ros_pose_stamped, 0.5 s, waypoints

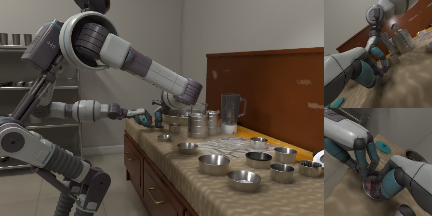R 730 175 584, -5 2 -100, 39 92 0, 0, tips 21 39 152, 30 59 153, 6 56 152. L 670 200 603, 59 -24 -77, -71 30 -63, 0, tips 19 -50 152, 32 -62 155, 6 -64 155. Base. Camera -407 -1282 1012, 62 77 -16, 78 -62 1
right_pose: {position: {x: 0.7302, y: 0.1749, z: 0.5839}, orientation: {x: -0.199, y: -0.980, z: -0.005, w: 0.028}}
right_gripper: {position: 0.0000}
right_thumb: {thumb_x: 0.0213, thumb_y: 0.0389, thumb_z: 0.1523}
right_index: {index_x: 0.0296, index_y: 0.0585, index_z: 0.1535}
right_middle: {middle_x: 0.0057, middle_y: 0.0559, middle_z: 0.1520}
left_pose: {position: {x: 0.6703, y: 0.1996, z: 0.6029}, orientation: {x: -0.523, y: 0.784, z: -0.277, w: 0.190}}
left_gripper: {position: 0.0000}
left_thumb: {thumb_x: 0.0189, thumb_y: -0.0505, thumb_z: 0.1518}
left_index: {index_x: 0.0319, index_y: -0.0620, index_z: 0.1548}
left_middle: {middle_x: 0.0057, middle_y: -0.0643, middle_z: 0.1549}
base: {forward: 0.0000, left: 0.0000, turn_left: 0.000}

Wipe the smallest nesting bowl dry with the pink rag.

right_pose: {position: {x: 0.7255, y: 0.1915, z: 0.5799}, orientation: {x: -0.199, y: -0.980, z: -0.008, w: 0.026}}
right_thumb: {thumb_x: 0.0245, thumb_y: 0.0641, thumb_z: 0.1434}
right_index: {index_x: 0.0285, index_y: 0.0422, index_z: 0.1457}
right_middle: {middle_x: 0.0069, middle_y: 0.0518, middle_z: 0.1499}
left_pose: {position: {x: 0.6697, y: 0.1999, z: 0.5988}, orientation: {x: -0.526, y: 0.785, z: -0.272, w: 0.182}}
left_thumb: {thumb_x: 0.0198, thumb_y: -0.0517, thumb_z: 0.1515}
left_index: {index_x: 0.0308, index_y: -0.0586, index_z: 0.1540}
left_middle: {middle_x: 0.0054, middle_y: -0.0612, middle_z: 0.1540}
base: {forward: 0.0004, left: 0.0002, turn_left: 0.000}
